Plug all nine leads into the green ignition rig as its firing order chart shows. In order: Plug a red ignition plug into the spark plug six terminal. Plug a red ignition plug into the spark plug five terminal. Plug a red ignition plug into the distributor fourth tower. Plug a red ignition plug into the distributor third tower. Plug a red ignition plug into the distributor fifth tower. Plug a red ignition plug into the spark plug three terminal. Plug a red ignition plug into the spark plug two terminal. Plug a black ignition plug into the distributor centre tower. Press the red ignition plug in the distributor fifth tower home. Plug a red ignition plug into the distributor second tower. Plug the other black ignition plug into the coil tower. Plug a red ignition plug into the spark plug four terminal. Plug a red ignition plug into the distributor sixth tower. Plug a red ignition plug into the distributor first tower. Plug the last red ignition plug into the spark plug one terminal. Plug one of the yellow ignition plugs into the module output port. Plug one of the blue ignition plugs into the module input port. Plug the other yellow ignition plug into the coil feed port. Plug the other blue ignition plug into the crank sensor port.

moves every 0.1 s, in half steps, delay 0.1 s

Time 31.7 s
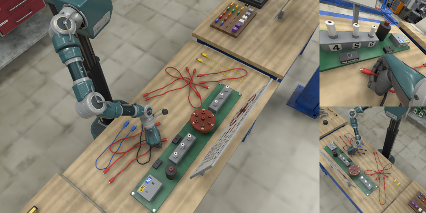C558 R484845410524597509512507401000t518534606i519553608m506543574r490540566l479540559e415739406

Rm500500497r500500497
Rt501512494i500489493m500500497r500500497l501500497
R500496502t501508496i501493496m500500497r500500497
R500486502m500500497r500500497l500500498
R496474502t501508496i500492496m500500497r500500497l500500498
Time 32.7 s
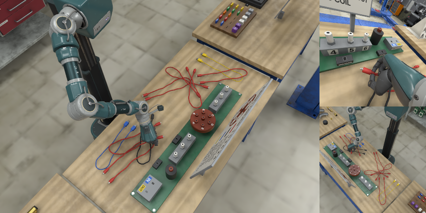C558 R475831409525597507514503401000t517536606i519553608m506544564r491541557l479541552e403729397

R413436484490484496500t502513493i503488493m500501499
R411440482490480496500t502515492i503486491r499502499
R411444480490478496500t502517490i503485490
R409450478490476498500t503518489i504484489
R409454478488474501500
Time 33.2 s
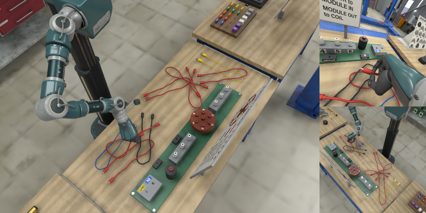C558 R454816403528596502528494404000t518536606i519553607m506545563r490543556l478542551e381718392

R411460476488472501500
R415466476486470503500
R421472476486468503500
R427478477486466505500
R433486477484468507500
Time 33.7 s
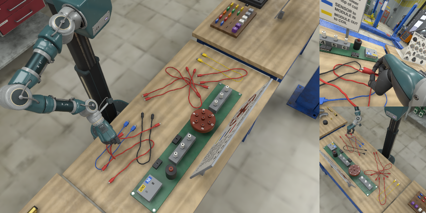C558 R429805395526597498556483419000t518537605i519553607m506545563r490543556l478542551e348701399

R441490477482468507500
R449496478482468507500
R455498480482468507500e465484522
R463498482480470507500
R469498481478470507500
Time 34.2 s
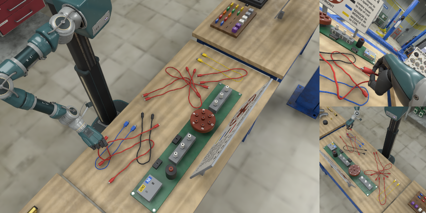C558 R414804388522597489578476443000t518537605i519553607m506545563r490543556l478542551e337694405

R477498483478470507500
R483498485476472507500
R491498486474474507500
R499498488474474505500
R507498488474474505500
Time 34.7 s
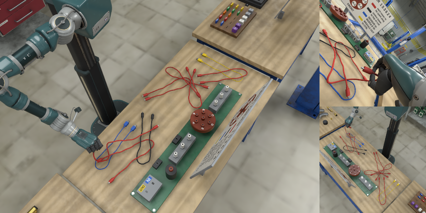C558 R409803383520594473592472472000t518537606i519553607m506545563r490543556l478542551e336693406

R514498489472474505500
R520498491472474503500
R526498491474474501500
R536498492474474501500
R542498494472474501500
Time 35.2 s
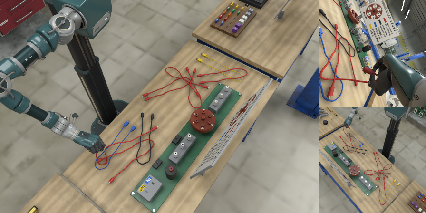C558 R414803379527586456596471502000t518537606i519553607m506545563r490543556l478542551e339696404

R546500496472474499500
R550500496472474497500
R556498497472474497500
R562498499472476497500
R568498501472476495500
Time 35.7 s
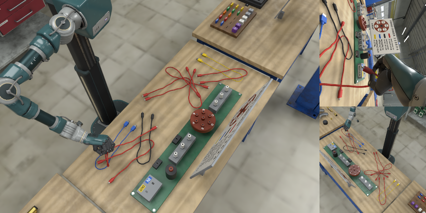C558 R428802376540572443591475532000t518537605i519553607m506545563r490543556l478542551e348701399

R570498501472476493500
R574500502472478491500
R578500504472480491500
R582500504471482489500
R586500504471482489500e567532485
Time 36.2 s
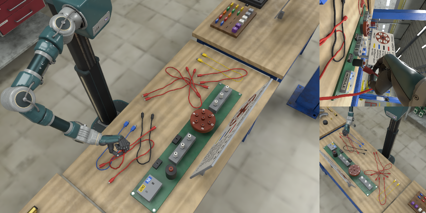C558 R449802376557552436581481556000t518537605i519553607m506545563r490543556l478542551e361710394

R590502508471482489500
R594502508473482489500
R595504510476482491500
R597504509476484491500
R601504511475486489500
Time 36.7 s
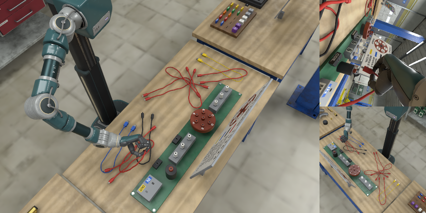C558 R475802377572530437568489572000t518537605i519553607m506545563r490543556l478542551e381720392

R601506513478488491500
R589506514482492493500
R575506512486496495500e567528517
R557506511490498496500
R541502510492500498500
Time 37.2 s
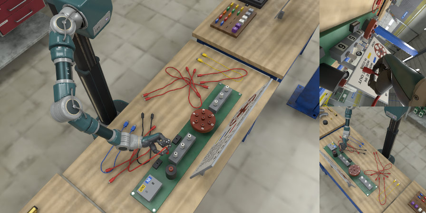C558 R500804380578514439561497579000t518537605i519553607m506545563r490543556l478542551e399729396

R524502507t501516491i503485490
R512502505498500502500t501511495i503489494m500500499l500501499
R504500504t500508497i501492496r500501499
hold
hold
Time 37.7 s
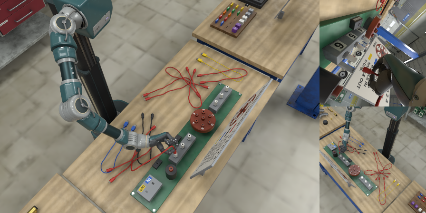C558 R505805381578512439562500579000t518536606i519554608m506545562r490543555l478543550e402730397

Rm500500501l500499500
hold
hold
hold
R500500502
R500502504502500504500
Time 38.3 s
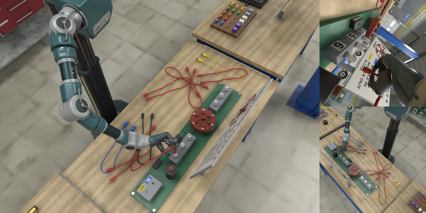C558 R505805381578512439562500579000t518536606i519554608m506545562r490544555l477542550e402730397

R502506508508500510500
R506506508515500515500
R506508510517500517500
R504510508513500513500t501509495i502490494r500500501
R502512504t501509496i502491495
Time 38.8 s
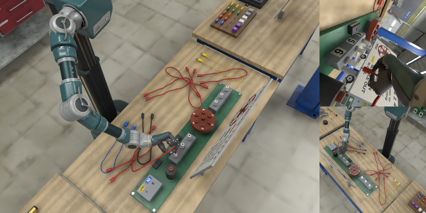C558 R506808382576528441562498579000t518536606i519554608m506545563r490544555l477542550e403728396

R500512504
R498510504
R498506502
R498504502
R498504504
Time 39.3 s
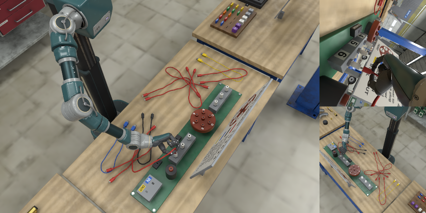C558 R506810382576529441562498579000t518536606i521554608m506545563r490544556l477542550e405729397

R498504504t501510495i500489494
Rt501512494i500488492
R498504504t501514493i501486491
Rt502516492i504485490
R496506504500500500500t502518490i504483488
